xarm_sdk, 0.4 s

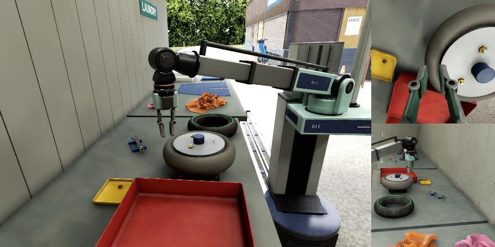R 500 -695 156, 0 0 -100, -40 92 0, 19. Base. Camera 1134 -547 429, -93 -13 -36, -12 99 -3
arm.set_servo_cartesian([500.3, -694.6, 155.7, -179.8, 0.1, -156.2])
arm.set_gripper_position(170)
base.move(0.0, 0.0, 0.0)

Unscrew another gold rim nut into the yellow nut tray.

arm.set_servo_cartesian([444.8, -624.6, 166.2, -179.9, 0.0, -204.9])
base.move(-0.1, 0.0, 0.0)
